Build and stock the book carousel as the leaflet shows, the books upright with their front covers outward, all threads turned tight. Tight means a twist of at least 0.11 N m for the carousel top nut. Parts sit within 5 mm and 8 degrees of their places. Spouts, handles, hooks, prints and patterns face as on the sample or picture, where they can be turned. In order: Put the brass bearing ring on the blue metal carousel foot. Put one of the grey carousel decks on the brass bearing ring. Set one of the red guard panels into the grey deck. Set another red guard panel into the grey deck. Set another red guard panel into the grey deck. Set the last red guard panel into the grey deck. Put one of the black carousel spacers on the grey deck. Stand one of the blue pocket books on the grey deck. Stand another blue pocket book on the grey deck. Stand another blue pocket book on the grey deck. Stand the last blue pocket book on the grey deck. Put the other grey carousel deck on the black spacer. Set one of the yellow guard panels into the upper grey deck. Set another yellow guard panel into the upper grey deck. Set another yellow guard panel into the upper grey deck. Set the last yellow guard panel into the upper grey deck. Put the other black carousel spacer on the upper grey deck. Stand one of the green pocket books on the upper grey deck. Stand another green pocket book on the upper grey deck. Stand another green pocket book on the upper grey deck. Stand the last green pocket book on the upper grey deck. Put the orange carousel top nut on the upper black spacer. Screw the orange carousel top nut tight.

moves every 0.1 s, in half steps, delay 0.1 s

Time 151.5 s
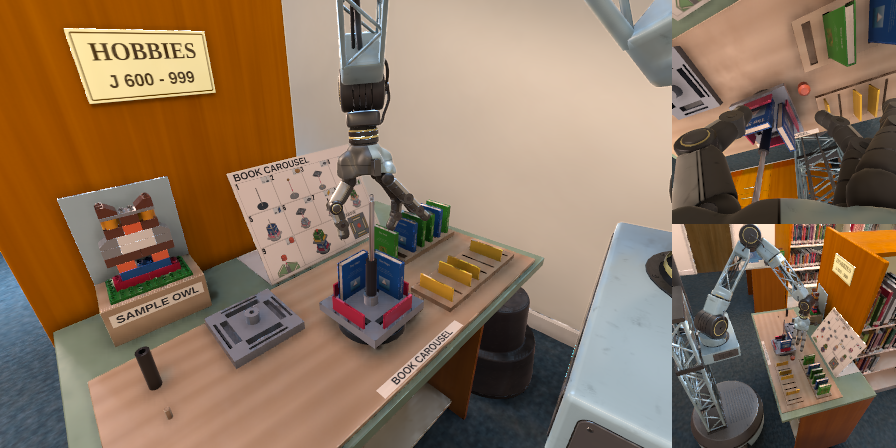C526 R517581417503600492597499524087t500444676i530624657m500554678r470623659e516436332

R562506587500568500500
R562510587502566499500
R561512585502566499500
R561510585502566499500
R562508587502566499500e491548573
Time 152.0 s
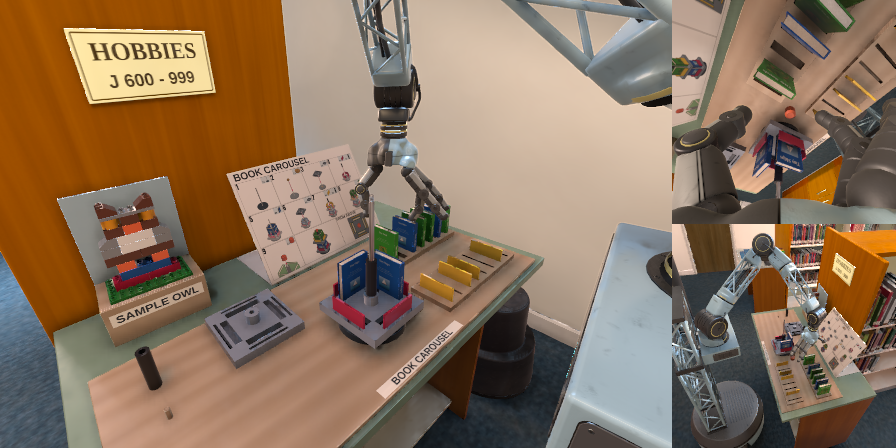C526 R534584439498600492593499464088t500444676i530624657m500554678r470623659e512446350

R559510582502564499500
R552516569502558499500
R535526548502538499500
R517534525502520499500
R503526507
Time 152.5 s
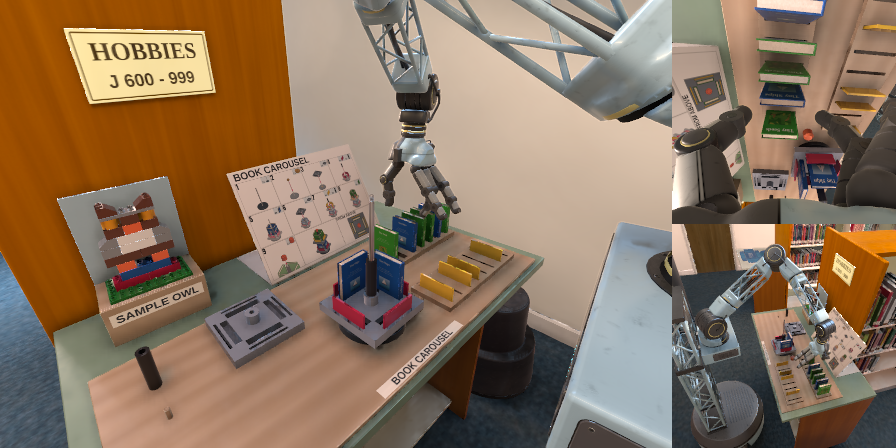C526 R546588456495600495567499425088t500444676i530624657m500554678r470623659e511458368

hold
hold
R502498499
R500502500
R502510499
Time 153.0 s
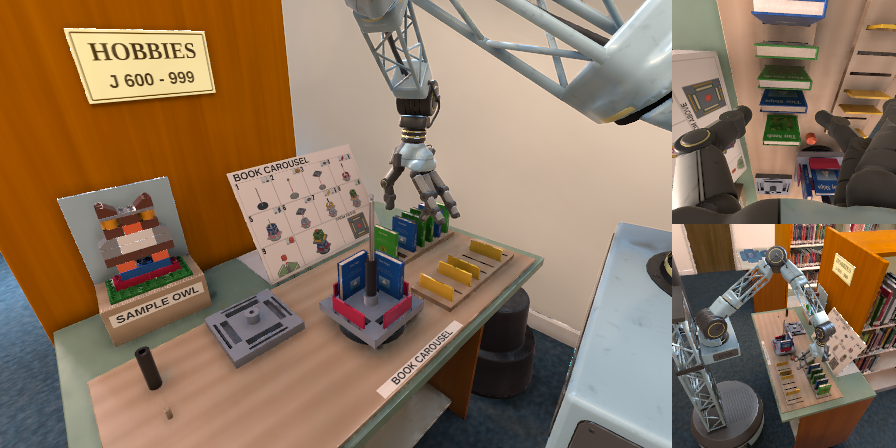C526 R546590457495600495565500424088t500444676i530624657m500554678r470623659e510460369

R502520499501498502500
R502524499
R500524500t500501500m500498500e495516509
R498522501t500505500m500495500
R498522501t500508500m500491500
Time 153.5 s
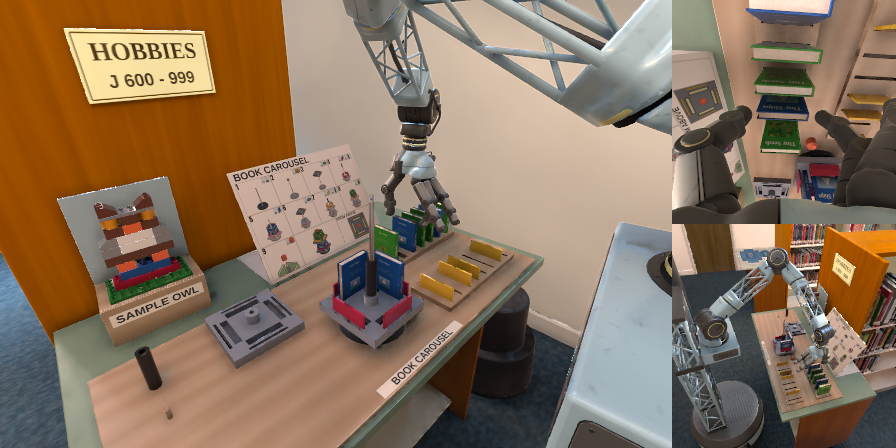C526 R547595457494600496566500425087t500444676i530624657m500554678r470623659e510462371

Rt500511500m500489500
Rt500501500m500499500r500502498
R500500500t500506499i500498502m500491499r500500499
Rt500513498i500495504m500479496r500497502
Rt500520497i500493506m500468493r500494505
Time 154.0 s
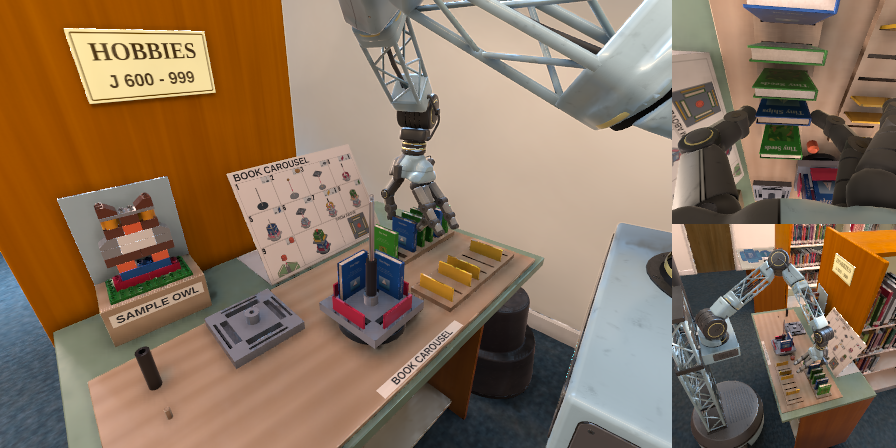C526 R546598457494600496566500425072t500451676i530623658m500546678r470621661e509464372

Ri500492506m500470493r500494505
R500496500t500522496i500492506m500469493r500495504
R500480500i500492506r500496503
R501460497500498500500i500492505r500496503
R500440494500492500500i500492505
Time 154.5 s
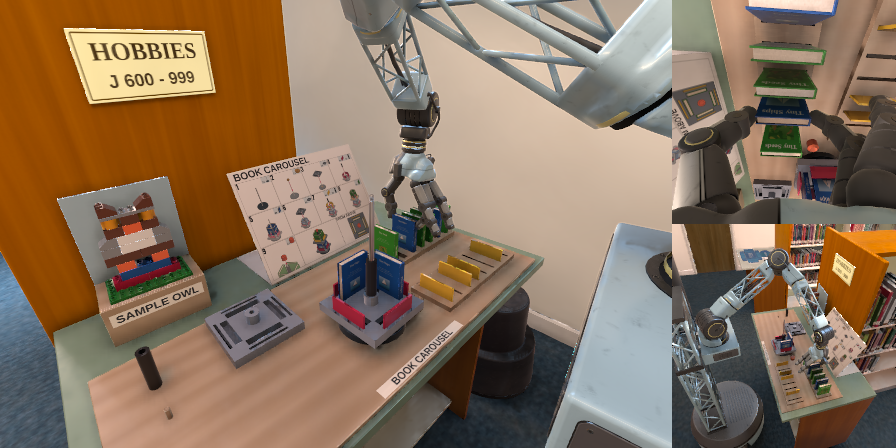C526 R546596457494600496566500425070t500452676i530612667m500544678r470611668e510463372

R497428488502484499500i500492505r500498501e507458460
R491416473503462497500i500492505r500498501
R485410459505442496500i500492504
R477414445506428498500i500492504r500497502
R471426434506422498500i500493503r500496502
